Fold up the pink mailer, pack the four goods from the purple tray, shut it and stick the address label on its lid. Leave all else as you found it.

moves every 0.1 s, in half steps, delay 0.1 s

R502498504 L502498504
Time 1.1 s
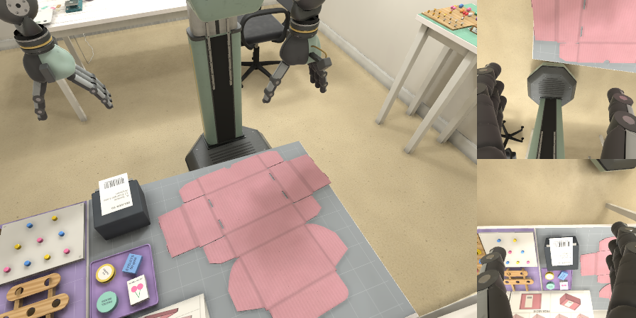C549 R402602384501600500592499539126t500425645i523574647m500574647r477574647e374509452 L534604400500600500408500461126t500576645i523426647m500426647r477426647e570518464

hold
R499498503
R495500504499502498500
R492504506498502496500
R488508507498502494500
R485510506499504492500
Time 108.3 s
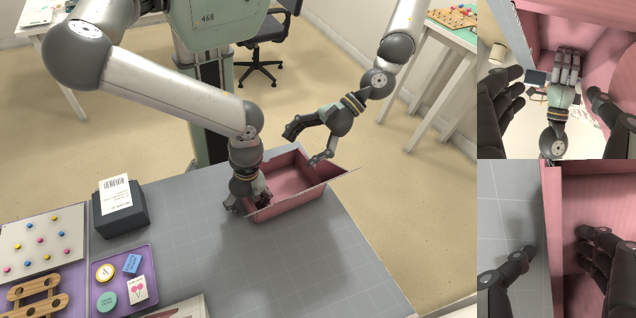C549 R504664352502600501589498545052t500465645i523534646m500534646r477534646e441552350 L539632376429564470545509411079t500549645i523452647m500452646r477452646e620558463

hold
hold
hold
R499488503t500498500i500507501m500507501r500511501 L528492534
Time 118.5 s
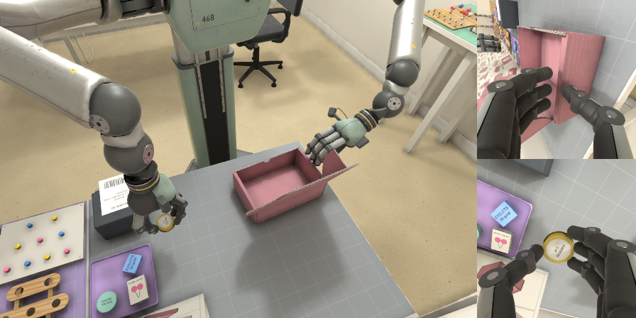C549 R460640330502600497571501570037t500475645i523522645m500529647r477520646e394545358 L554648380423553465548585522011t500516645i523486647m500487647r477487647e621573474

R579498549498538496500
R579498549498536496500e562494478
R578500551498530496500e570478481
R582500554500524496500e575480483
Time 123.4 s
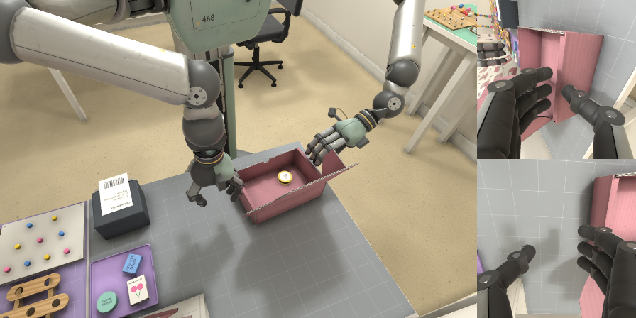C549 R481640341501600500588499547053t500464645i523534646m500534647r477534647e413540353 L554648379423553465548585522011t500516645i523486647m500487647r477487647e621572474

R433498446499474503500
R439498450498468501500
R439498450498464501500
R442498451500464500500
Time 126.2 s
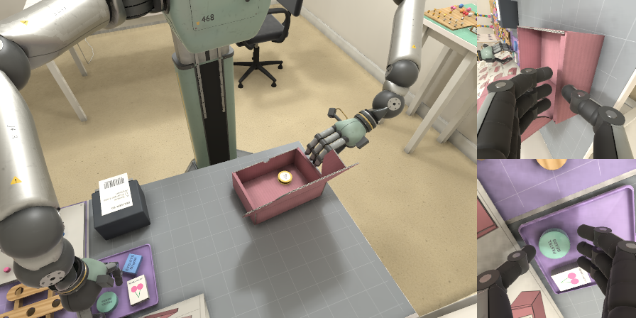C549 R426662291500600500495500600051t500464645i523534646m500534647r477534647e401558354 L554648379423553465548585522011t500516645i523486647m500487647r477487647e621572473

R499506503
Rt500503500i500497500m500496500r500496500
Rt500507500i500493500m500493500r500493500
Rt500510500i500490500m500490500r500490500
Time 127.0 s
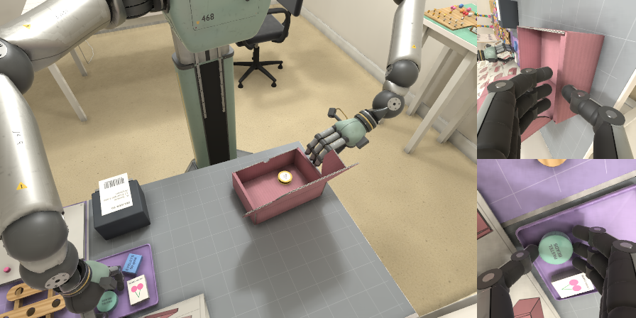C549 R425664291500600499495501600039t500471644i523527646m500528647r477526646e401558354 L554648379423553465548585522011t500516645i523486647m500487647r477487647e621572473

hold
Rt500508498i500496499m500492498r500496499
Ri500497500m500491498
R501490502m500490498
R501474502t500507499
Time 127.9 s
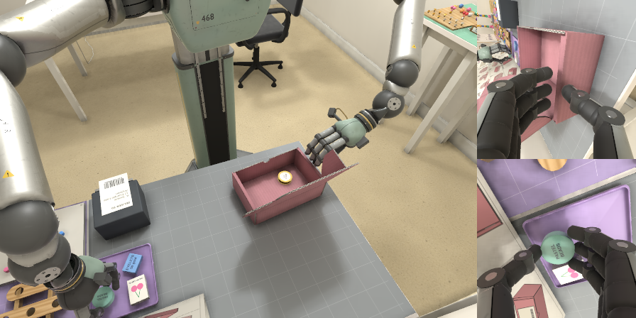C549 R425652291500600499495501600038t500473644i523522645m500529647r477521645e398553356 L553648379423553465548585522011t500516645i523486647m500487647r477487647e621572473

Rt500508498i500499500m500489498r500499500
hold
hold
R502458506500502500500
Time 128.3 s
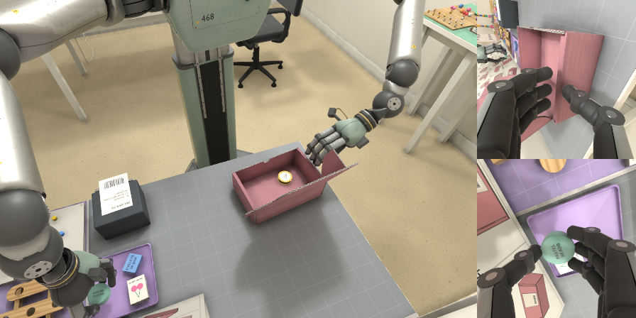C549 R426651291500600499495501600038t500473644i523521645m500529647r477521645e398552356 L554648379423553465548585522011t500516645i523486647m500487647r477487647e621572473

R509422511500506500500
R526432526500516500500
R545466544500526500500
R553490553499534498500
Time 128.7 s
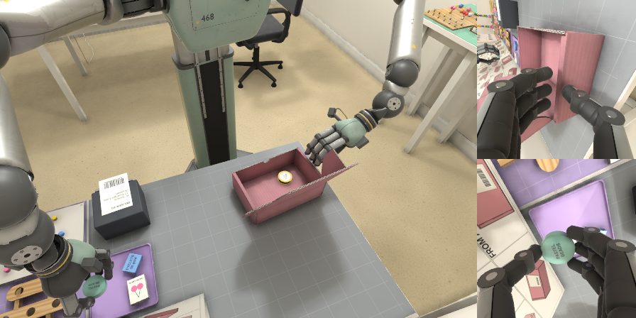C549 R429639295500600499504501600038t500473644i523521645m500529647r477521645e395547358 L553648380423553465548585522011t500516645i523486647m500487647r477487647e621572473

R558498556499536498500
R560500559499538498500e501492502
R562500558499538498500e508484499
R562498558499538498500e512488497
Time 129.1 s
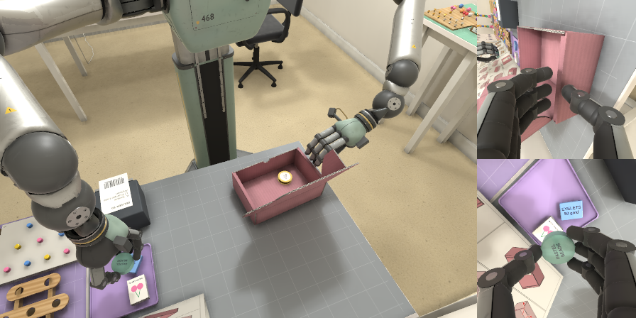C549 R444639308501600498533502594038t500473644i523521645m500529647r477521645e393546359 L553648379423553465548585522011t500516645i523486647m500487647r477487647e621573474

R561498557499538498500
R557500558501538497500
R559500557501538497500i500499500m500488497r500499500e522494491
R559500557499538498500e530484489
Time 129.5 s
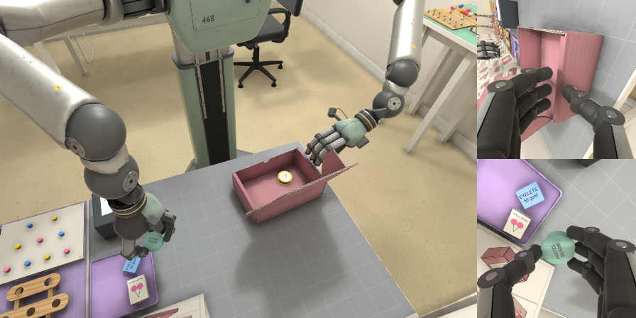C549 R457640320501600498559501581038t500473644i523521645m500529647r477520645e396545358 L554648379423553465548585522011t500516645i523486647m500487647r477487647e621573474

R558498556499538498500e532488488
R559498557498538496500
R559498557499538498500
R562500558499536498500e548496484
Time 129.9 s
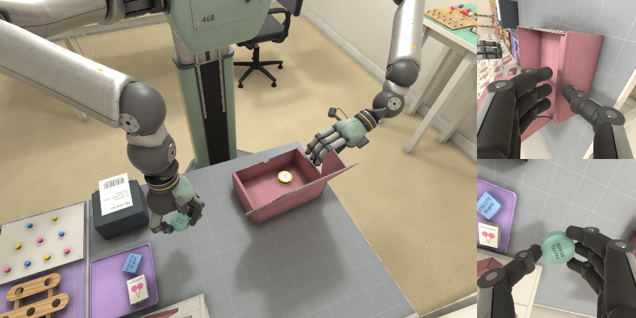C549 R468639331502600496577501564038t500473644i523520645m500529647r477520645e403544355 L554648379423553465548585522011t500516645i523486647m500487647r477487647e621573474

R564500558499534498500e559482486
R565500561498526501500e570484485
R571498565496518502500e579488486
R578498567497510503500e596480490
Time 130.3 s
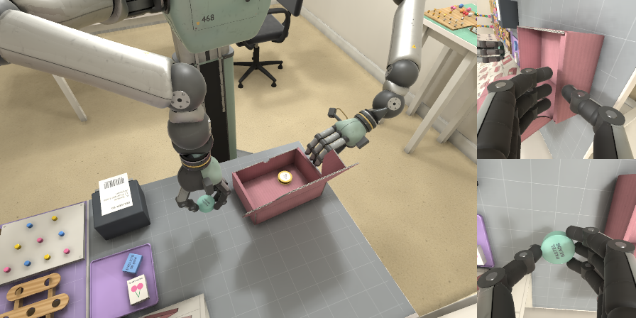C549 R483640343500600495589502546038t500473644i523520645m500529647r477520645e417541352 L554648379423553465548585522011t500516645i523486647m500487647r477487647e621573474

R581500568495504504500e614474497
R584500571496502506500e623482504
R583500571496500506500e626484514
R582502569496500506500e626480525
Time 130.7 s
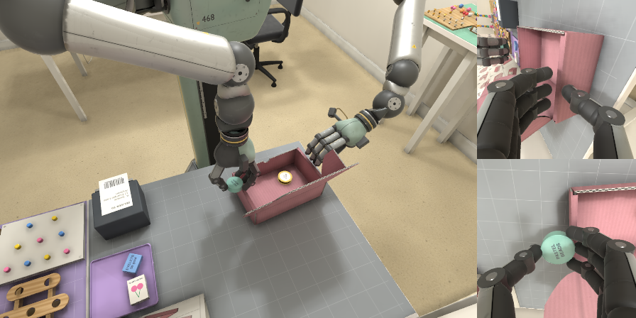C549 R501640358496600492590507542038t500473644i523520645m500529647r477520645e442536353 L554648379423553465548585522011t500516645i523486647m500487647r477487647e621573474

R577508563495500504500e617490530
R553530543497500503500
R527556523
R508576508500500500500
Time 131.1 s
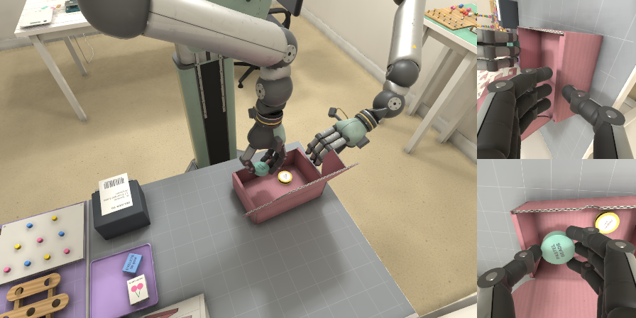C549 R516647370491599489590512542038t500473644i523520645m500529647r477520645e462538357 L554648380423553465548585522011t500516645i523486647m500487647r477487647e621573474

R499580498
R496570495e514560496
R495548498t500506499m500490498e502544495
R494526501t500502500m500497500
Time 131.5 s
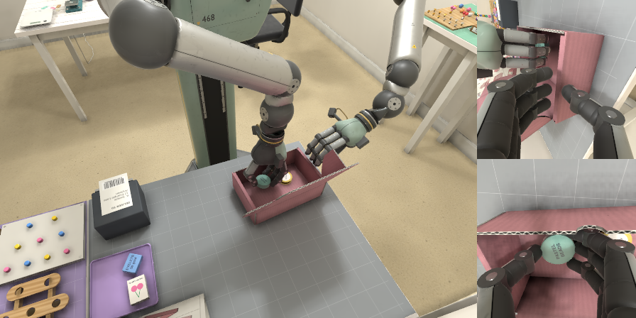C549 R516661369491599489590512542038t500473644i523520645m500529647r477520645e465550356 L554648379423553465548585522011t500516645i523486647m500487647r477487647e621572474

Rt500499500m500501500
Ri500501500r500501500
Rt500499500i500502500m500501500r500502500
Rm500502500
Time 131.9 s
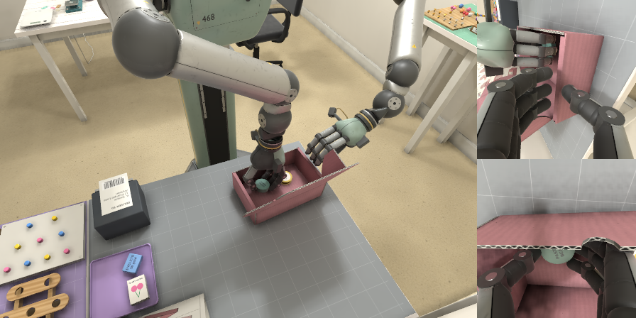C549 R515663369492599489590512542041t500471645i523521645m500530647r477520645e464551356 L554648380423553465548585522011t500516645i523486647m500487647r477487647e621572474

Rt500497500i500504500m500504500r500504500
Rt500493500i500509501m500507500r500509501
Ri500510501m500507500r500510501
Rt500496500m500507500
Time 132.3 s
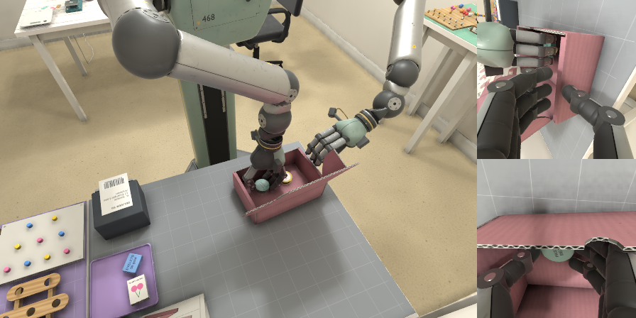C549 R515663369492599489590512542047t500468645i523526646m500532647r477526646e464551356 L554648380423553465548585522011t500516645i523486647m500487647r477487647e621572474

Ri500505501m500506500r500505501
Ri500505501
Ri500505501
hold
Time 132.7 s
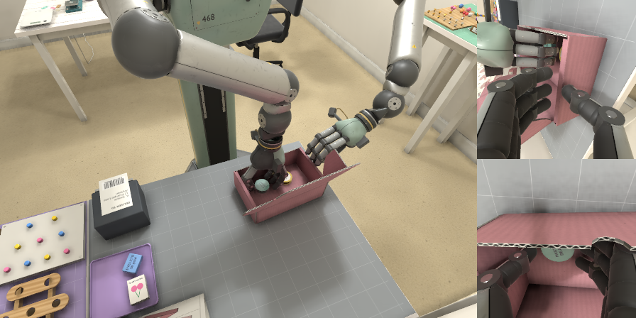C549 R515663369492599489590512542055t500466645i523531646m500538647r477532647e464550356 L554648380423553465548585522011t500516645i523486647m500487647r477487647e621572474

R498494501i500505501m500501500
R502456504m500499500
R504414509i500501500m500496500
R503394507i500499500m500495500e489428509
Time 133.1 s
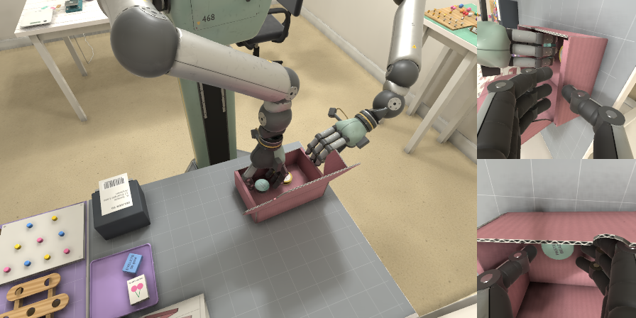C549 R516654370492599489590512542055t500466645i523535647m500538647r477532647e463545356 L554648379423553465548585522011t500516645i523486647m500487647r477487647e621572474

R494402501i500498499m500495500e484416513
R465438474504500498500e452438501
R434476448507500497500e416472481
R414494430508500494500e393500474
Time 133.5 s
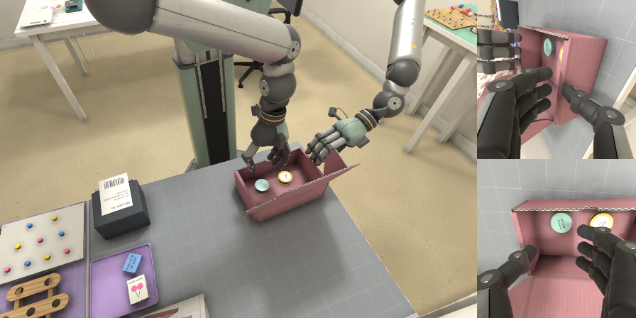C549 R510640365493599491590510543050t500466645i523533646m500534647r477532647e452532356 L554648380423553465548585522011t500516645i523486647m500487647r477487647e621573474

R413498428507500495500e388514476
R414500432507500495500e394516486
R416498431507500497500e400510495
R418496431507500497500e409506502
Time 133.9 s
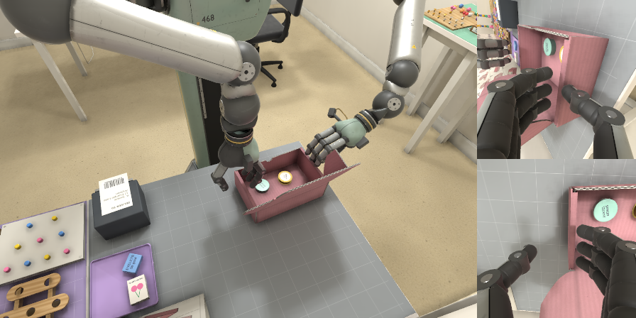C549 R493640351497600496590504543050t500466645i523533646m500533647r477532647e428534353 L554648379423553465548585522011t500516645i523486647m500487647r477487647e621573474

R417498429505500496500e415508506
R418500424503502497500e430508508
R422498425502502499500e449506509
R423498422e453516507
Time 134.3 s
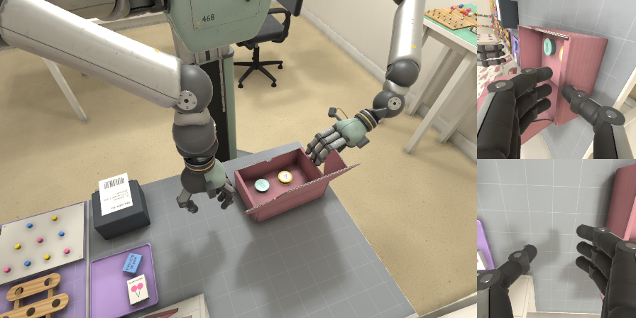C549 R474640333500600500591500543050t500466645i523533646m500533647r477532647e411535355 L554648379423553465548585522011t500516645i523486647m500487647r477487647e621573474

R426498423e461518506
R425498421e474510505
R428496422e484510503
R428496422e487522499
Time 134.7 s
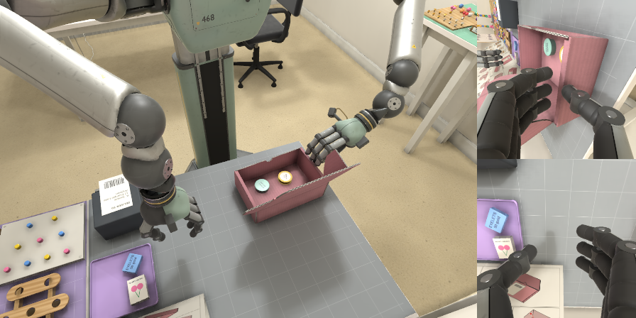C549 R458639315500600500591500543050t500466645i523533646m500533647r477532647e403538356 L554648379423553465548585522011t500516645i523486647m500487647r477487647e621572474

R427498425500502500500
R430500428
R436512432
R458542453e521534487
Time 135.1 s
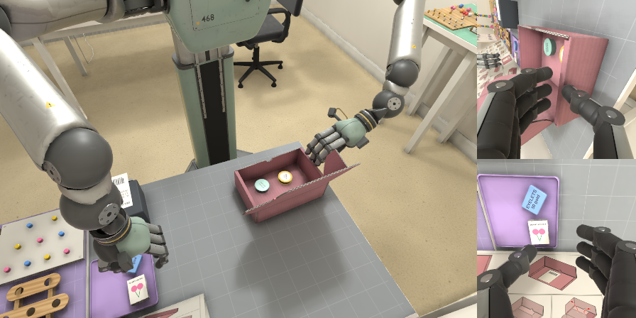C549 R445640301500600501591499542050t500466645i523533646m500533647r477532647e402542355 L554648379423553465548585522011t500516645i523486647m500487647r477487647e621572474

R479568481e516550487
R492552497
R498516501498500501500
hold
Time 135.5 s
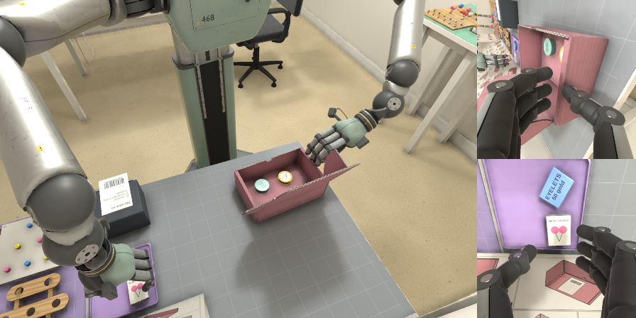C549 R440650296500600501591500542050t500466645i523533646m500533647r477532647e404549354 L554648379423553465548585522011t500516645i523486647m500487647r477487647e621572474

hold
hold
hold
R501530502e508530494
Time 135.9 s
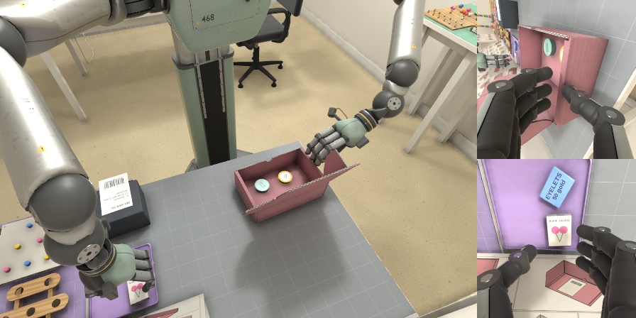C549 R440650296500600500591500542050t500466645i523533646m500533647r477532647e404549354 L554648379423553465548585522011t500516645i523486647m500487647r477487647e621572474

R502560504498502501500
R497566503
R501550502
R501526502
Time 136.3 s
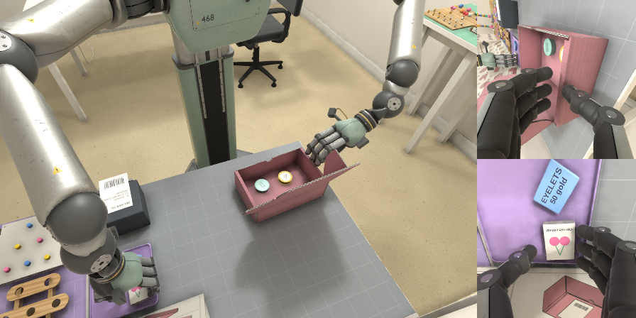C549 R440663296499600500591501541050t500466645i523533646m500533647r477532647e406557353 L554648379423553465548585522011t500516645i523486647m500487647r477487647e621572474

R499506503
R499500503
Rt500502500i500499500m500498500r500499500
Rt500505500i500495500m500495500r500495500
Rt500509500i500492500m500491500r500492500
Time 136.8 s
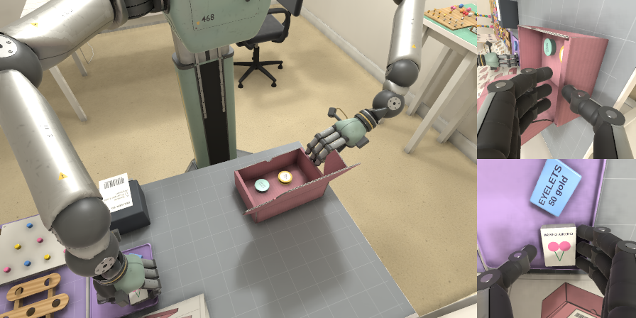C549 R441664296500600500591500541048t500467645i523532646m500532647r477531646e406557353 L554648379423553465548585522011t500516645i523486647m500487647r477487647e621572474

R499500503500500500500t500510500i500489500m500489500r500490500
Rt500503499i500499500m500498500r500498500
R496500502t500505498i500499499m500499499r500497499
Rt500509497i500497499m500498499r500496499
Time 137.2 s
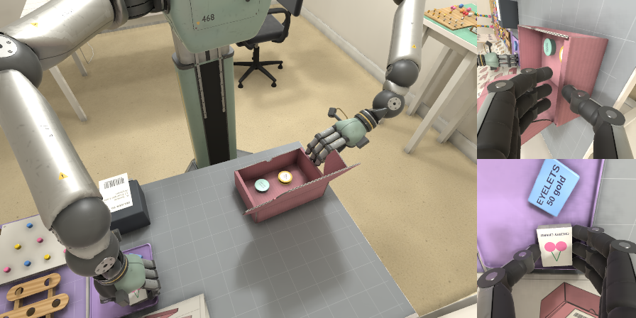C549 R441664296500600500591500541038t500472645i523527647m500527647r477527647e406557353 L554648380423553465548585522011t500516645i523486647m500487647r477487647e621573474

Rr500495499
Ri500495499m500496499r500493499
Rt500508498i500494499m500495499
R499496503
R498484501
